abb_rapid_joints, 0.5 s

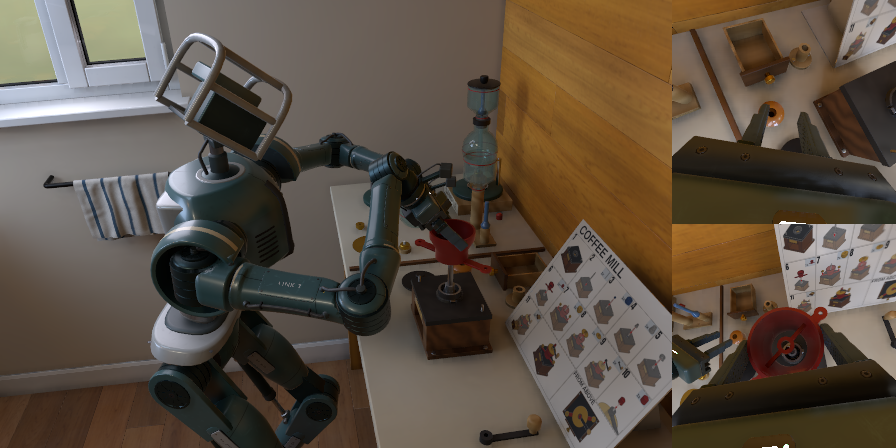R joints 86 11 -67 103 -128 97 62, 503 47 265, 62 20 -76, 31 -95 1, 96. L joints 53 67 -56 118 -120 60 29, 511 255 112, 59 -24 -77, -37 -93 1, 40. Torso joints 343. Base. Camera 485 -1078 933, -17 85 -50, 98 17 -6
T_ROB_R: MoveAbsJ [86.3,11.4,-66.9,102.6,-127.5,96.6,62.3], vmax, fine, tool0;
T_ROB_R: g_MoveTo 95.5;
T_ROB_L: MoveAbsJ [53.3,66.6,-55.7,117.8,-119.7,60.4,28.6], vmax, fine, tool0;
T_ROB_L: g_MoveTo 40.3;
Set_torso [343.2];
Set_base [0.0,0.0,0.0];

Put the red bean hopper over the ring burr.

T_ROB_R: MoveAbsJ [84.3,12.2,-68.4,103.8,-129.3,95.1,63.0], vmax, fine, tool0;
T_ROB_R: g_MoveTo 84.9;
Set_base [-0.1,-0.2,0.0];
